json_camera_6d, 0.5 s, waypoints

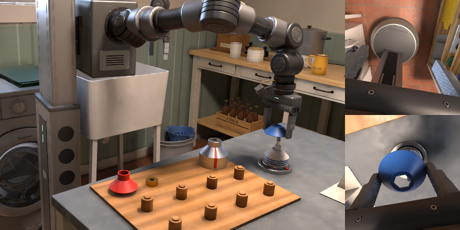R 325 48 1223, -6 95 30, -59 -27 76, 77. L -63 -257 1688, -6 95 31, 53 29 -80, 110. Base. Camera 536, 6 -95 -30
{"right": {"position": [0.325, 0.048, 1.223], "rotation": [-0.809, 0.128, -0.574, -0.585, -0.272, 0.764], "gripper": 0.077}, "left": {"position": [-0.063, -0.257, 1.688], "rotation": [0.847, -0.117, 0.518, 0.528, 0.288, -0.799], "gripper": 0.110}, "base": [0.000, 0.000, 0.000]}

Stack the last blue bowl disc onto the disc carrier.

{"right": {"position": [0.342, 0.049, 1.247], "rotation": [-0.824, 0.127, -0.553, -0.564, -0.282, 0.776], "gripper": 0.071}, "left": {"position": [-0.063, -0.257, 1.689], "rotation": [0.847, -0.115, 0.519, 0.528, 0.287, -0.799], "gripper": 0.110}, "base": [0.000, 0.000, 0.000]}
